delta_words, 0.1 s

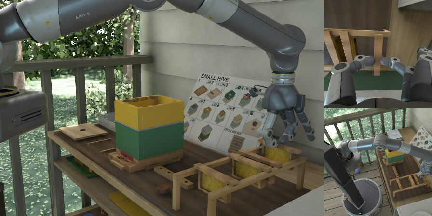R 331 312 893, 3 100 2, 81 -4 59, 12, tips 0 -19 158, 30 110 168, 0 16 160, -30 114 166. Base. Camera 445, 0 23 97, 100 0 0

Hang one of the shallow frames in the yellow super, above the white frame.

R left 3 up 43 away 1 close 12t500506496i500495503m500488494r500492505 B500500500
